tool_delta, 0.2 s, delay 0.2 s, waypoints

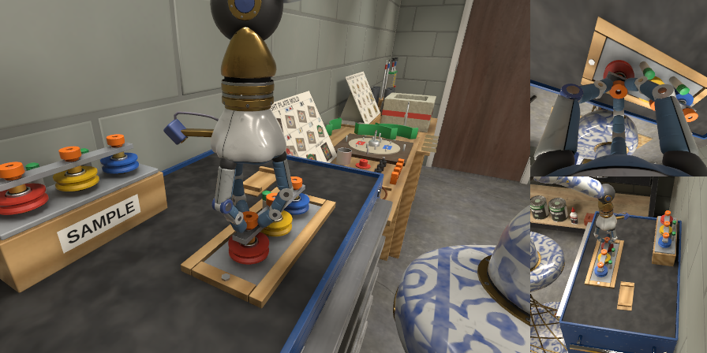R -20 219 356, 0 100 0, 57 1 82, 21, tips 0 -18 146, 16 9 146, -16 10 146. Base. Camera 295, 0 41 91, 100 -1 0

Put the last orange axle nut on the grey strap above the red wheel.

R500500498500500471503t500498500i501500500m498501500 B500501500
